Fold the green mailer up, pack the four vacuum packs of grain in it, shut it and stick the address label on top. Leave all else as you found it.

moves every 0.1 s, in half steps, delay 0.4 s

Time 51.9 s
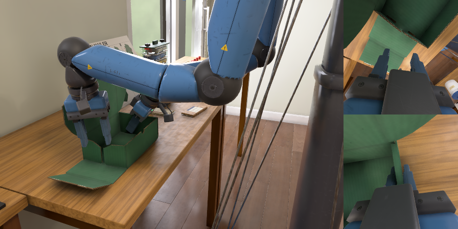C521 R464606484450583525536493593015e569540487 L451588417511599512599488511042e522538390

L462548444513428472500
L466556466511436472500
L476552492507454478500
L486540514503474486500
L493522515500488494500
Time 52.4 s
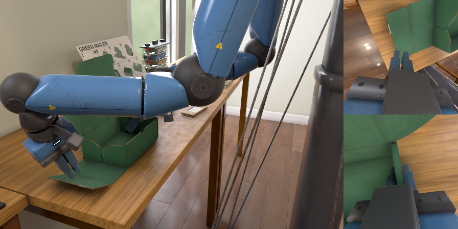C521 R464606484450583525536493593015e569540487 L442595394518591537561461569001e512536382

hold
hold
hold
hold
hold
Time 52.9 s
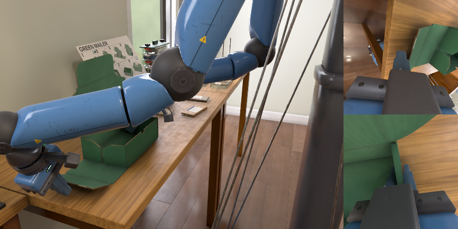C521 R464606484450583525536493593015e569540487 L438606394518586547530450581000e502532378

L497502499
L496504500
hold
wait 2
L506508523
L515514546
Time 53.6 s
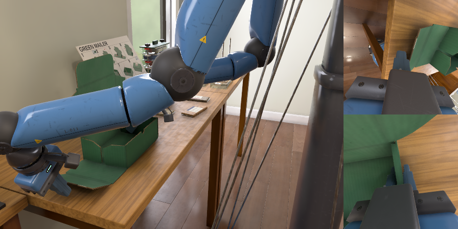C521 R464606484450583525536493593015e569540487 L437606394518587546531450581000e502532378

L521510556
L520502554501500502500
L512492545502496510500
L503486531500490517510
L492466518498488524509
L490458514497488527522
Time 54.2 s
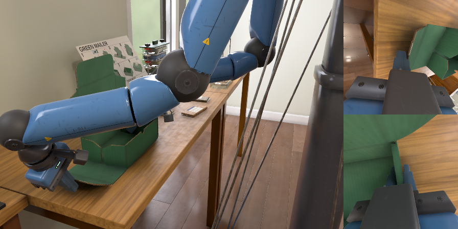C521 R464606484450583525536493593015e569540487 L440607401518587546531451581000e505533381

L492452518495488527500
L494450524494490530528
L497456531492490531500
L499462537492490531540
L500466545494492530530
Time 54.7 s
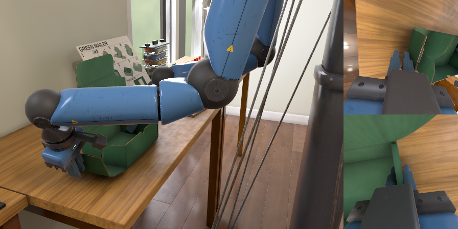C521 R464606484450583525536493593015e569540487 L441600409499589546533457584010e520538384

L502472551494492530517
L506484557494494530500
L510492560495494527500
L511498553496496518500
L511502547495500508500
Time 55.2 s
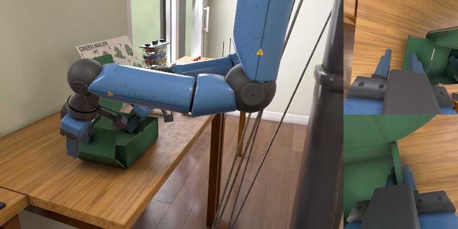C521 R464606484450583525536493593015e569540487 L441587417469587538535473590049e538540384

L511510541494502502500
L508516533494502502500
L505514519
L503506507499500498500
hold
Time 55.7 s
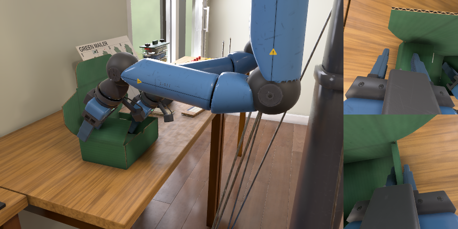C521 R464606484450583525536493593015e569540487 L444584432450581532535485592052e546539381

hold
L500518504493500503500
L501532508485500506500
L500540506484500504500
L499542503488500502494
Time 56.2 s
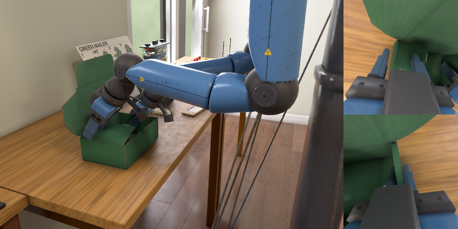C521 R464606484450583525536493593015e569540487 L446586436450581530535488593052e545539381

L497544499493500503500
L497544497496500501493
L497544493
L495536493500500500493
L497532497
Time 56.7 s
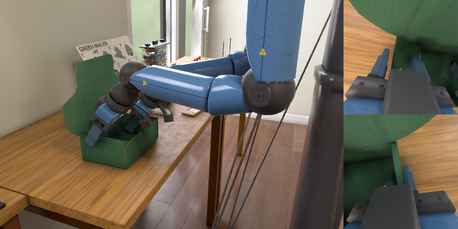C521 R464606484450583525536493593015e569540487 L446593437447582522536498593052e544539381

L499528503
L499526503499500498500
L498530501
L497530499
L497528497499500503493
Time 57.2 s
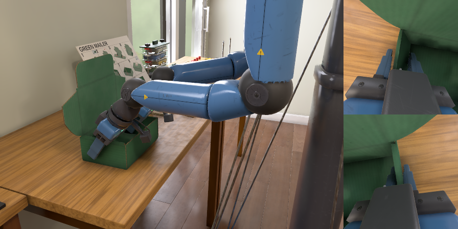C521 R464606484450583525536493593015e569540487 L446603437446582521536500593038e543539382

L491520488492500507500
L489510481486500509500
L487504483491500510500
L489500487498500507493
hold
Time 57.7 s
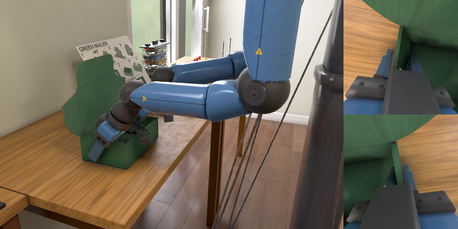C521 R464606484450583525536493593015e569539487 L446605437448583520536501593038e541539382

L493502492501500504493
L493502492
L493502494500500504493
hold
L495502498497500503493
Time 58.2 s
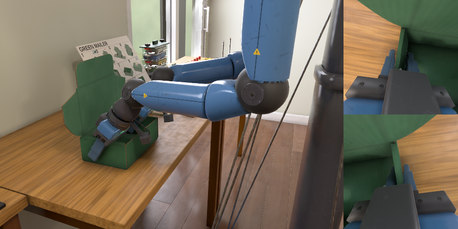C521 R464606484450583525536493593015e569540487 L445604435445583514536508593026e541540382

hold
hold
hold
L496504500497498503494
hold
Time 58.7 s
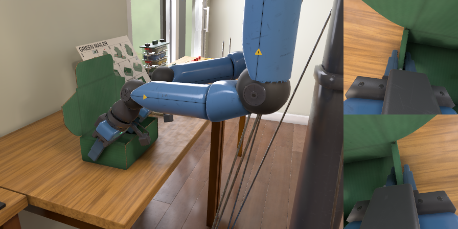C521 R464606484450583525536493593015e569540487 L445604434445582515536507593016e542539382

hold
hold
hold
hold
hold
